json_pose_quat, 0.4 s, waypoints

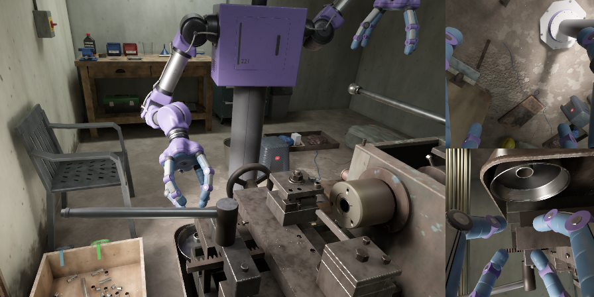R 615 -309 148, 80 14 -59, 33 71 63, 58, tips 0 -39 179, 40 0 179, 0 38 179, -39 0 179. L 328 364 527, 0 0 -100, 0 -100 0, 195, tips 0 110 179, 110 0 179, 0 -110 179, -110 0 179. Camera 1248 -357 602, -89 17 -43, 17 98 4
{"right": {"position": [0.615, -0.309, 0.148], "rotation": [0.392, 0.307, 0.836, 0.230], "gripper": 0.058, "thumb": [0.000, -0.039, 0.179], "index": [0.040, 0.000, 0.179], "middle": [0.000, 0.038, 0.179], "ring": [-0.039, 0.000, 0.179]}, "left": {"position": [0.328, 0.364, 0.527], "rotation": [0.001, 1.000, 0.000, 0.000], "gripper": 0.195, "thumb": [0.000, 0.110, 0.179], "index": [0.110, 0.000, 0.179], "middle": [0.000, -0.110, 0.179], "ring": [-0.110, 0.000, 0.179]}}

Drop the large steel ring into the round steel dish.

{"right": {"position": [0.604, -0.337, 0.187], "rotation": [0.391, 0.306, 0.837, 0.230], "index": [0.039, 0.001, 0.179], "middle": [0.000, 0.039, 0.179]}, "left": {"rotation": [0.000, 1.000, 0.000, 0.000]}}
